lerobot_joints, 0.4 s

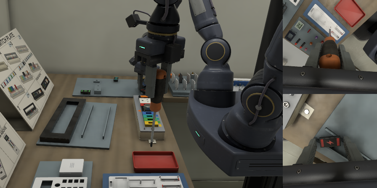R joints 23 21 -11 127 -31 25 132, 301 -368 34, 0 0 -100, 67 -74 0, 54. L joints -41 1 -35 106 -19 76 -41, 364 251 281, 0 0 -100, -79 -61 1, 33. Torso joints 508. Base. Camera 481 869 529, -12 -91 -38, -99 10 7
{"right_j1.pos": 23.4, "right_j2.pos": 20.5, "right_j3.pos": -11.2, "right_j4.pos": 126.9, "right_j5.pos": -31.3, "right_j6.pos": 24.9, "right_j7.pos": 132.1, "right_grip.pos": 49, "left_j1.pos": -41.1, "left_j2.pos": 1.3, "left_j3.pos": -35.0, "left_j4.pos": 105.7, "left_j5.pos": -19.5, "left_j6.pos": 76.4, "left_j7.pos": -41.1, "left_grip.pos": 30, "t1.pos": 508.3, "forward.pos": 0.0, "left.pos": 0.0, "turn_left.pos": 0.0}

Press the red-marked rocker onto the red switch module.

{"right_j1.pos": 23.6, "right_j2.pos": 21.3, "right_j3.pos": -11.3, "right_j4.pos": 126.6, "right_j5.pos": -31.4, "right_j6.pos": 24.7, "right_j7.pos": 132.2, "right_grip.pos": 13, "left_j1.pos": -41.1, "left_j2.pos": 1.3, "left_j3.pos": -35.0, "left_j4.pos": 105.7, "left_j5.pos": -19.5, "left_j6.pos": 76.4, "left_j7.pos": -41.1, "left_grip.pos": 0, "t1.pos": 508.4, "forward.pos": 0.0, "left.pos": 0.0, "turn_left.pos": 0.0}
